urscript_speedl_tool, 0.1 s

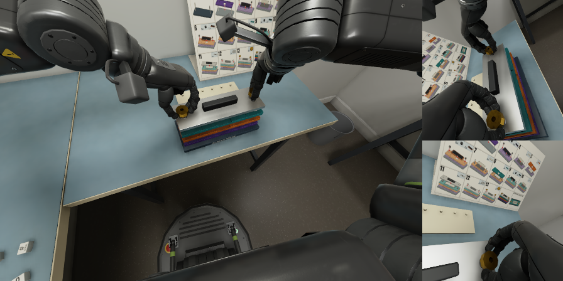R 135 273 313, 0 100 0, 30 0 95, 26, tips 13 25 124, 25 66 126, 7 66 126, -10 41 57, -22 42 51. L -60 277 238, 1 100 0, -80 0 -60, 26, tips 15 -25 125, 24 -67 125, 6 -66 125, -10 -41 56, -22 -42 51. Base. Camera 399, 4 87 48, 100 -5 0

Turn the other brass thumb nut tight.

speedl(in_tool([-0.002, -0.006, 0.003, 0.00, 0.00, -1.83]), a=5) # right
rq_move(177) # right
set_thumb([0.000, -0.016, 0.001]) # right
set_index([0.000, 0.000, 0.000]) # right
set_middle([0.000, 0.000, 0.000]) # right
set_ring([0.000, 0.000, 0.000]) # right
set_little([0.000, 0.000, 0.000]) # right
speedl(in_tool([0.006, 0.006, -0.003, -0.01, 0.00, -1.71]), a=5) # left
rq_move(176) # left
set_thumb([0.003, 0.011, 0.000]) # left
set_index([0.000, -0.011, 0.000]) # left
set_middle([0.000, -0.019, 0.003]) # left
set_ring([0.000, 0.000, 0.000]) # left
set_little([0.000, 0.000, 0.000]) # left
set_base([0.000, 0.000, 0.00])
